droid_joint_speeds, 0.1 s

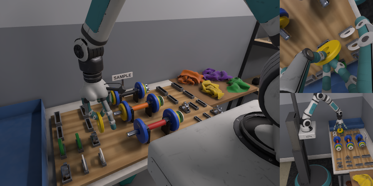R joints -28 32 111 0 36 -63, 501 233 179, 1 1 -100, -1 100 1, 8, tips 0 -12 146, 90 -29 145, 6 10 146, -6 10 146, -95 -31 143. Torso joints 777. Base. Camera -9 324 561, 76 -41 -50, -46 -89 1

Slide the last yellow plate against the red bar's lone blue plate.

[0.20, -0.25, 0.68, 0.00, -0.42, -0.21, 0.91, 0.000, 0.000, 0.000, 0.000, 0.000, 0.000, 0.000, 0.000, 0.000, 0.000, 0.000, 0.000, 0.000, 0.000, 0.000, 0.000, 0.000, 0.000, 0.00]
